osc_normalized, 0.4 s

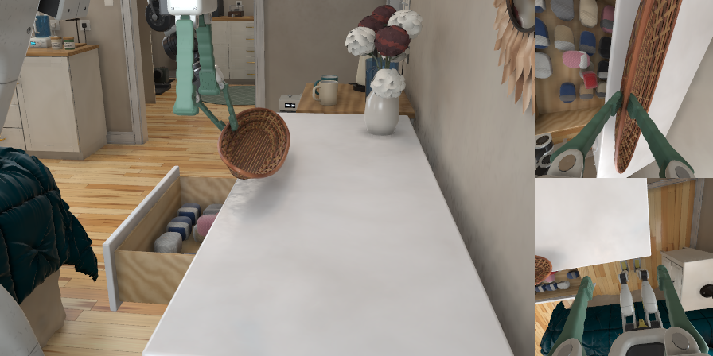R 432 39 1169, 0 0 -100, 0 -100 0, 124. L 347 663 958, 47 0 -88, 88 1 47, 7. Camera 641 -743 1331, -13 93 -34, 99 13 -1

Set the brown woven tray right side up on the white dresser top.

[0.000, 0.000, 0.000, 0.000, 0.000, 0.000, -1.00, 0.505, 0.012, -0.222, 0.002, -0.405, -0.008, 1.00]
